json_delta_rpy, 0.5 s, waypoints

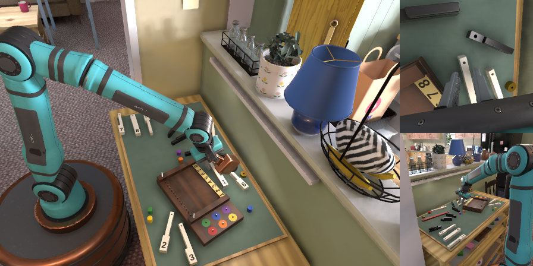R 673 193 40, 22 20 -96, 70 65 30, 23. Camera 805 -502 863, -19 70 -68, 95 31 5

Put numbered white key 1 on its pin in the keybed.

{"arm": {"position": {"x": 9.2, "y": -6.3, "z": 26.5}, "rotation": {"roll": -8.8, "pitch": 9.5, "yaw": -0.7}}}
